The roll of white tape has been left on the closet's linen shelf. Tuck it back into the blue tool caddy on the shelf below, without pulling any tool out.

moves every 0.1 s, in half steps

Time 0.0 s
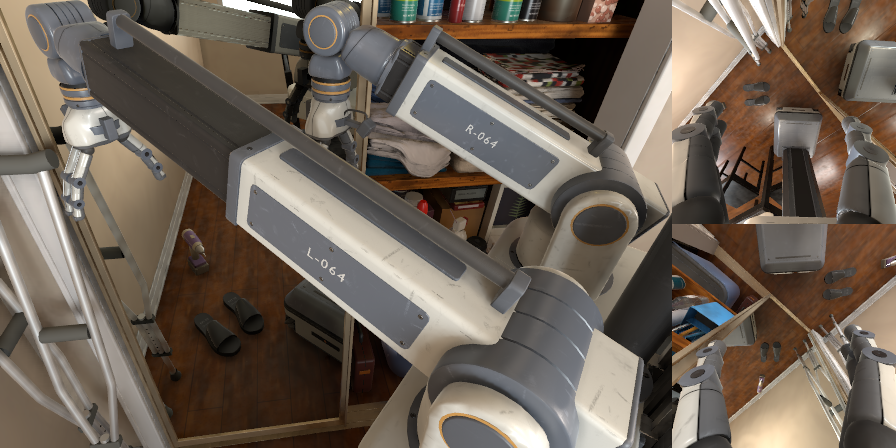C536 R499590406500600500440500420126t500425646i512574647m488574647e521539397 L412591394500600500559500581126t500575645i512426647m488426647e432535380

R502498499 L502498499
R502500499
R502504499e500506500 L502504499e500506500
R502510499e500514500 L502510499e501512502
R502518499e500520500 L502518499e500520500
R502524499e500526500 L502524499e500526500
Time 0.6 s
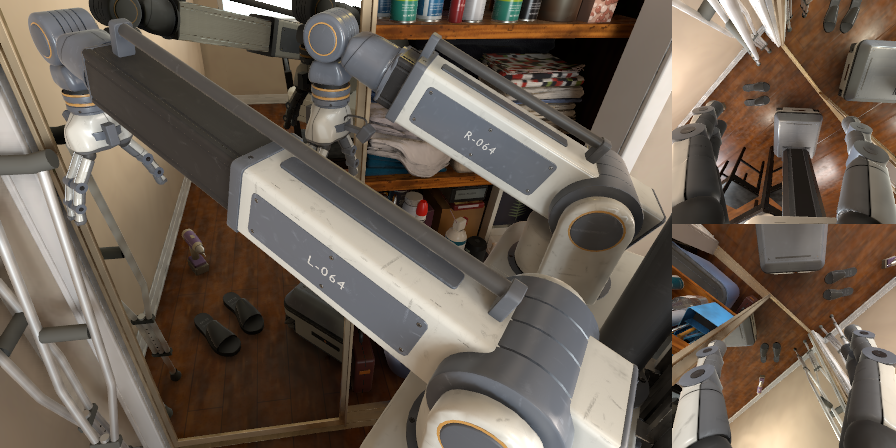C536 R499592406500600500440500420126t500425646i512574647m488574647e521541397 L412594394500600500559500581126t500575645i512426647m488426647e432538380

R502530499e500532500 L502530499e500532500
R502538499e500540500 L502536499e500540500
R502542499e500544500 L502540499e500544500
R502546499e500548500 L502546499e500548500
R502546499e500548500 L502546499e500548500
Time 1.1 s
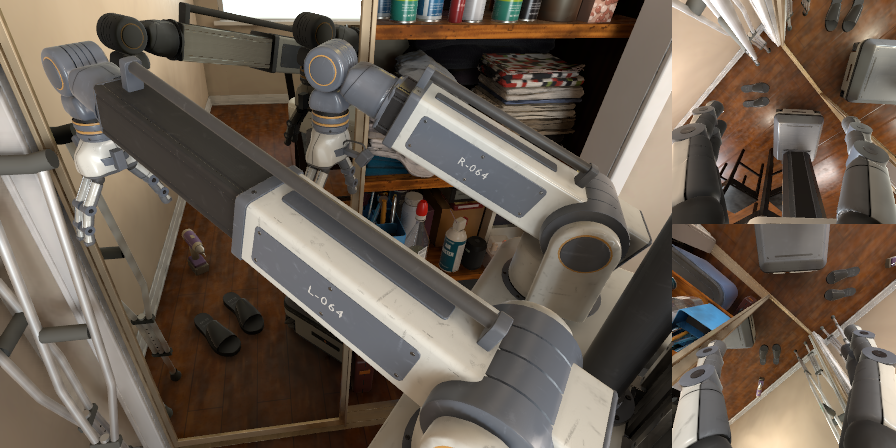C536 R499603406500600500440500420126t500425646i512574647m488574647e521552397 L412605394500600500559500581126t500575645i512426647m488426647e432549380

R502544499e500546500 L502544499e500546500
R502538499e500542500 L502538499e500542500
R502540499e500542500 L502540499e500542500
R502538499e500540500 L502538499e500540500
R502534499e500536500 L502534499e500536500
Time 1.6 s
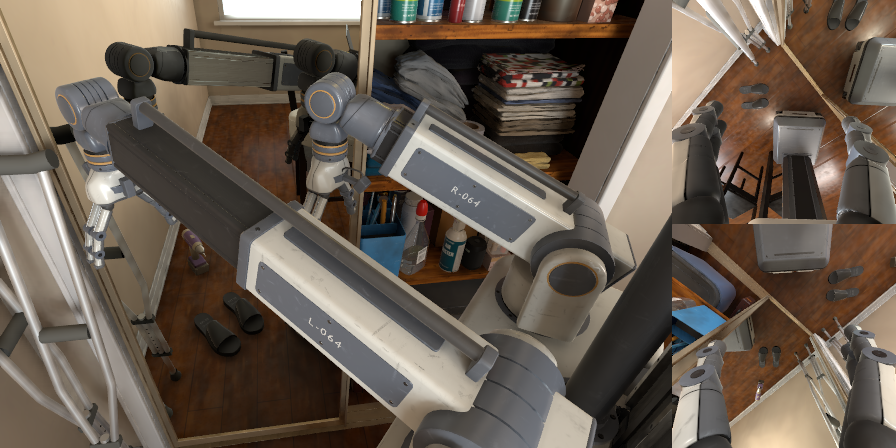C536 R499615406500600500440500420126t500425646i512574647m488574647e521564397 L412617394500600500559500581126t500575645i512426647m488426647e432561380

R502528499e500532500 L502528499e500532500
R502534499e500538500 L502532499e500536500
R502540499e500544500 L502540499e500542500
R502542499e500544500 L501542502e500546500
R502542499e500546500 L501542502e500546500
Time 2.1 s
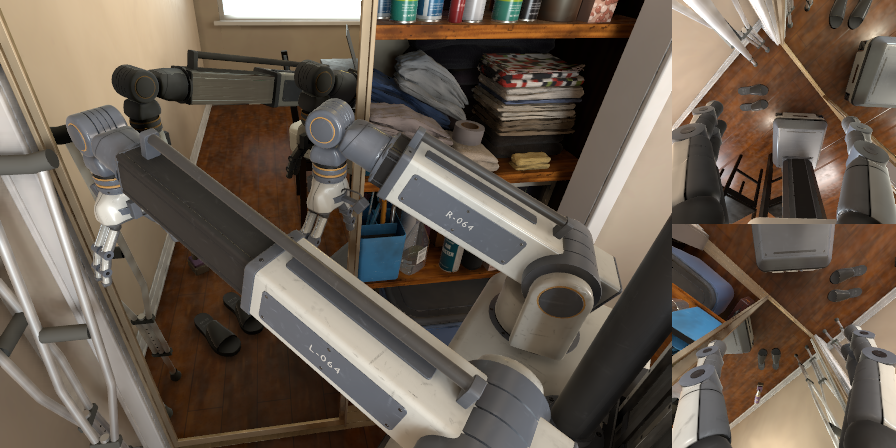C536 R499626406500600500440500420126t500425646i512574647m488574647e521575397 L412627394500600500559500581126t500575645i512426647m488426647e432571380

R502544499e500546500 L502544499e500546500
R502542499e500544500 L502542499e502544499
R502542499e500544500 L502542499e500544500
R502538499e500540500 L502536499e500540500
R502536499e500538500 L502534499e500538500
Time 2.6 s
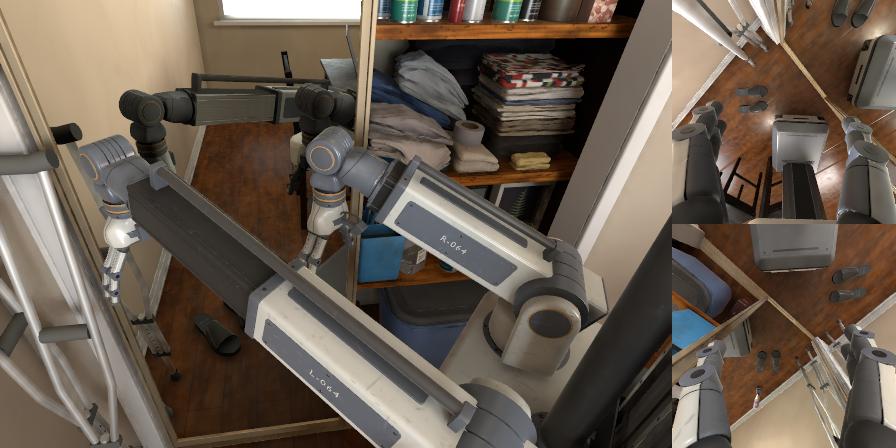C536 R499637406500600500440500420126t500425646i512574647m488574647e521586397 L412638394500600500559500581126t500575645i512426647m488426647e432583380

R502536499e500538500 L502536499e500538500
R500530500e500532500 L502530499e500534500
R500534500e500538500 L502534499e500538500
R502542499e500544500 L502540499e500544500
R502542499e502544499 L502542499e500544500
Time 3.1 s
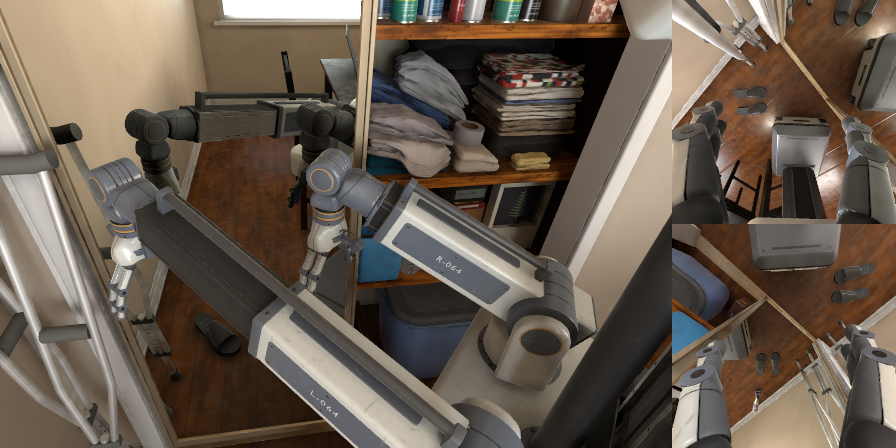C536 R499648406500600500440500420126t500425646i512574647m488574647e521597397 L412650394500600500559500581126t500575645i512426647m488426647e432594380

R502540499e500544500 L502540499e500544500
R502542499e500544500 L500542500e500544500
R502540499e500542500 L500540500e500542500
R502536499e500540500 L502536499e500540500
R502540499e500542500 L502540499e502542499
